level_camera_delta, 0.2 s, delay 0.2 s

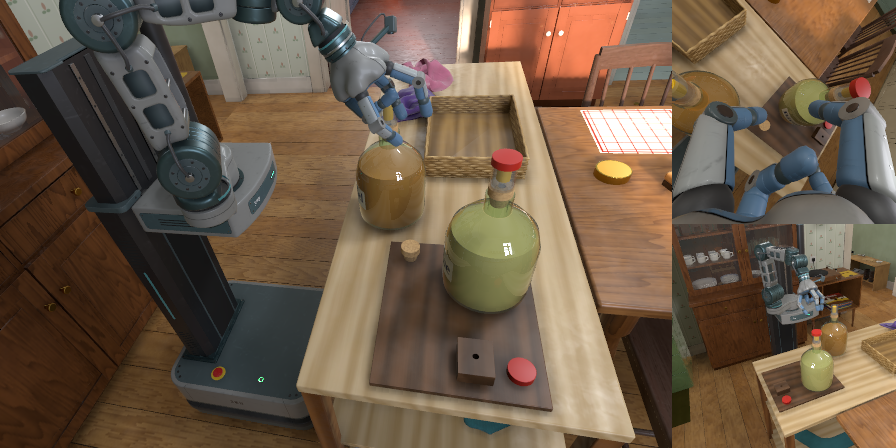R 68 365 667, 53 84 -9, -22 3 -98, 67, tips 0 -43 157, 56 0 157, 0 42 157, 24 0 98. Base. Camera 705, -8 66 75, 99 12 0

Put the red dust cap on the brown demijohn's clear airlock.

R532528408501511505501t500500500i500500500m500500500r500500501 B500500500
